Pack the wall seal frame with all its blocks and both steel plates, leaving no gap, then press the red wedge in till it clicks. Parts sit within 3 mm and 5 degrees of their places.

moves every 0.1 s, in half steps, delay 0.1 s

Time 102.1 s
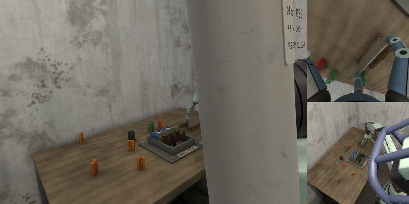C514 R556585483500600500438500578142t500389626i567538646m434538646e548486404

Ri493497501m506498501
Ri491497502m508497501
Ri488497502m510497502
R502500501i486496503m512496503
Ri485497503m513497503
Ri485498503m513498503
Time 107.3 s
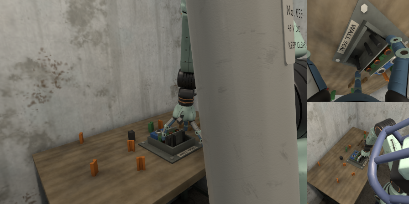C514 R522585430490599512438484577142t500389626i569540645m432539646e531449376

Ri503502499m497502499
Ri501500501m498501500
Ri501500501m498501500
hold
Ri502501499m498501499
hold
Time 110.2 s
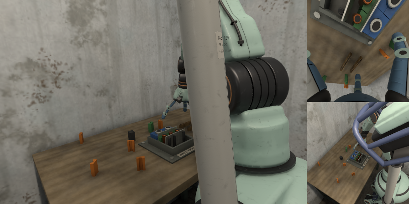C514 R527574466490599512438484577142t500389626i577545643m423544643e537443404

hold
hold
hold
hold
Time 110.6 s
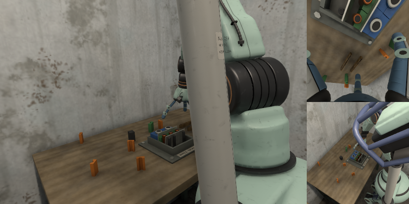C514 R527574465490599513438484577142t500389626i577545643m423544643e537443404

hold
hold
Rt500507507i496498501m490506493
Rt500515512i490494504m489507492
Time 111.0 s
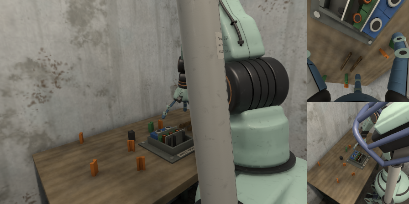C514 R527574466490599512438484577142t500389626i577545643m423544643e537443405

Rt500515512i488493506m489507492
Rt500516511i488493505m489506491
Rt500516510i487493504m491505492
Rt500517509i487493504m492504493
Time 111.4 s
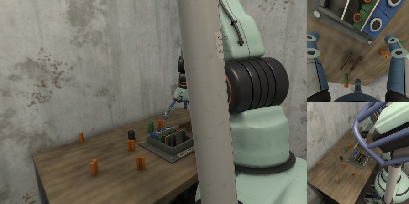C514 R527574466490599512438484577142t500407641i564537649m409553633e537443405

Rt500517508i487493503m495503495
Rt500515506i488493502m497502497
Rt500511504
Ri494496500
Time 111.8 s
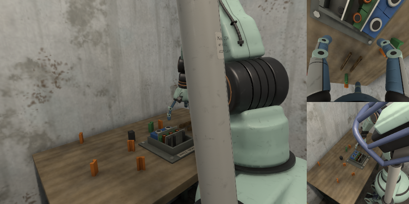C514 R527574466490599512438484577142t500427650i550529652m404556628e537443405

Rt500504501i495497499
Rt500504501i496497499
R499500502500498500500t500511501i491495498
R489500506500486497500i491495497
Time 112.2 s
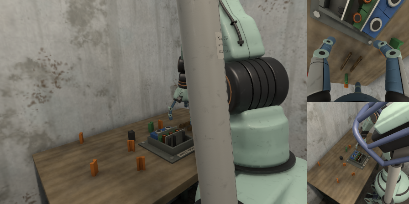C514 R527574466490599512438484577136t500433652i543525652m403556627e537443405

R478500513500470494500t500510500i491495497
R460500524501446490500t500509499i493496496
R446502535501424487500t500509498i495497497
R435502541501412487500t500509498
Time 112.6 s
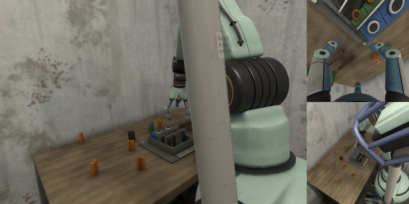C514 R521574469492599510417488554119t500447652i533519648m403556627e534445407

R432500541499406489500t500510497
R432500541496406489500t500511496
R432500541496406489500t500510496
R433504543497410492500
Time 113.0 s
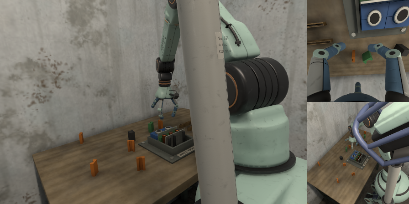C514 R506574478497600504401497486109t500460648i531518646m403556627e527452413

R433508543495418496500
R437516538497442497500
R444522533498466499500
R458522524500484500500
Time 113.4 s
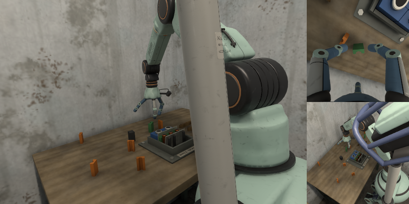C514 R492576487500600500421500438106t500464646i531518646m403556627e519462420

R473518516
R488508508
hold
hold
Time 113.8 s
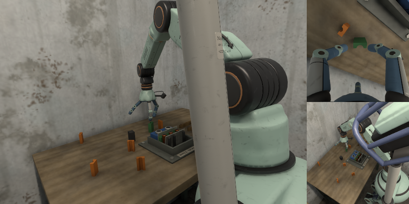C514 R486579490500600500424500435106t500464646i531518646m403556627e516469423

R500500500500500500500
R500500500
R500502500t500501500
R497508497
R494516495500498500500
R494526495
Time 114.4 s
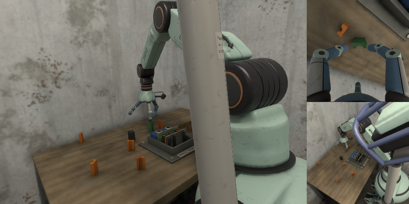C514 R486580489500600500424500435106t500465646i531518646m403556627e515469424

R494532495
R495530496
R498522499
R500512500
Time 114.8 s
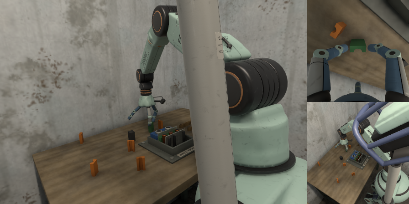C514 R485587488500600500425500434106t500465646i531518646m403556627e514472425

hold
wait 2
Rt500506500i496497501
hold
Ri495497500
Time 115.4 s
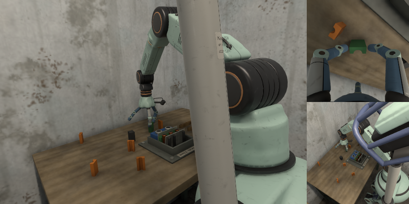C514 R485588488500600500425500434105t500466646i530518647m403556627e514472425

Ri494497499
Rt500502499i493497499
Rt500504498i494496499
Ri494495499
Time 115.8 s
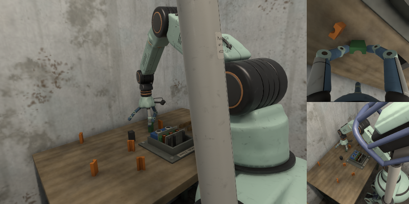C514 R485588488500600500425500434099t500470647i526516647m403556627e514472425

Rt500505498i495493498
Rt500505498i495491497
Rt500506498i495490497
hold
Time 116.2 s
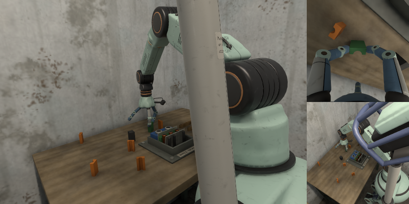C514 R485588488500600500425500434097t500470646i524515647m403556627e514472425

hold
R499486502
R499468502
R500442500
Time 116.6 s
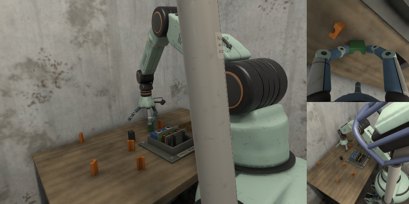C514 R485586488500600500425500434098t500470646i524514647m403556627e514472425

R501422496
R505420486499504502500
R511434470499508502500
R520458441498516499500
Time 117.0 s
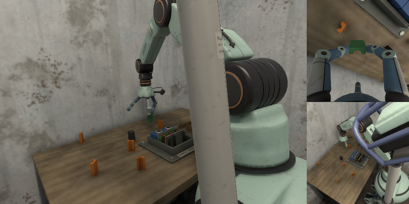C514 R485572487500600500424500435098t500470646i524514647m403556627e516464420

R527482415498524499500
R533496399497528500500
R534502394497528500500
R536502393497530500500
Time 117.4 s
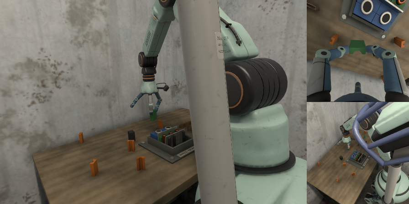C514 R490566473500600500416499446098t500470646i524514647m403556627e521450408

R536502393497530500500
R534504394497530500500
R532504403496526499500
R524502428496520499500
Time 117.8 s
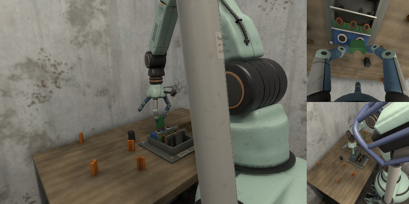C514 R498567450498600499406498466098t500470646i524514647m403556627e526440395

R514500457497512500500
R507500480497506500500
hold
hold
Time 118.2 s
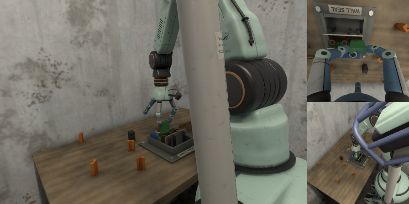C514 R503567436498600497402498479098t500470646i524514647m403556627e528436389

hold
R503514503501500498500
R505526504503502500500
R502530504
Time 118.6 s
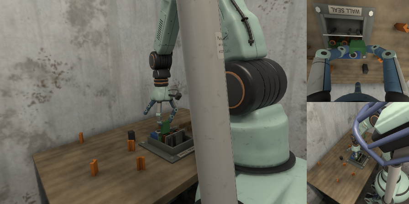C514 R503568436498600497402498479098t500470646i524514647m403556627e528437390

R502528501
R500526500
R499524502
R499524502
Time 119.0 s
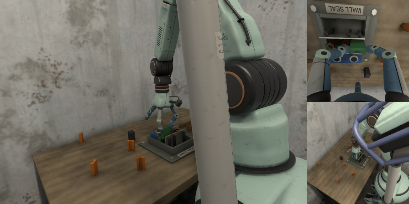C514 R504574436498600498402498480098t500470646i524514647m403556627e526440394

R500524500
R500520500
R499516502
R499510502
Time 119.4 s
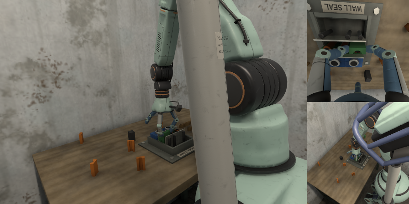C514 R503580436498600498402498480098t500470646i525514647m403556627e524442398

hold
hold
hold
Rt500497500i505503500
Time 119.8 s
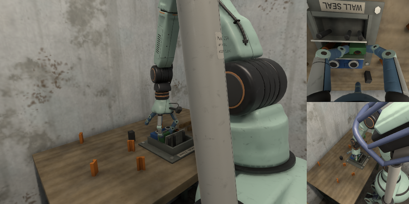C514 R503581437498600498402498480098t500470646i525514647m403556627e523443399

Rt500495500
Rt500494500i504502499
Rt500497500i504503499
Ri502501499
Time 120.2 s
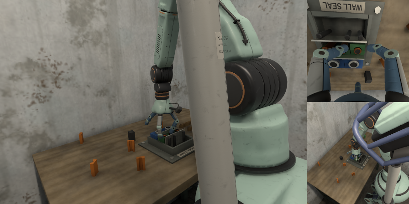C514 R503581437498600498402498480104t500465646i529517647m403556627e523443399

hold
Rt500500501
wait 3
R503488503
R508474509500498500500
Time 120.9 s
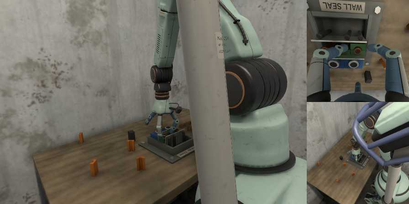C514 R503581437498600498402498480106t500465647i531518646m403556627e523443399

R522468530500494500500
R538468554500490500500
R555480580500486500500
R566494598501484498500
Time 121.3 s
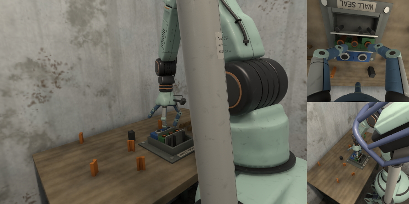C514 R509574445498600498403498475106t500465647i531518646m403556627e527441398

R572500603503482500500
R572500603503480500500
R572502603501480498500
R573502604501482498500
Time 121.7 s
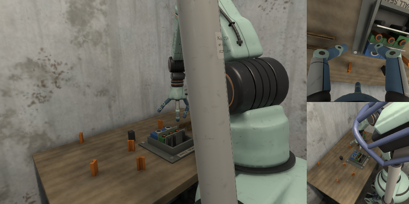C514 R525574468498600498408498461106t500465647i531518646m403556627e533447409

R573500604503482500500
R573500604504480498500
R572502603504480498500
R572502603503482500500
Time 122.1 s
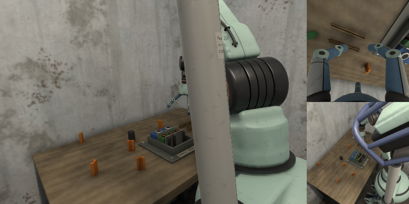C514 R541574491499600499415499448106t500465647i531518646m403556627e540457421

R570502602501484498500
R570506599501484498500
R559516587503488500500
R550524573503492500500
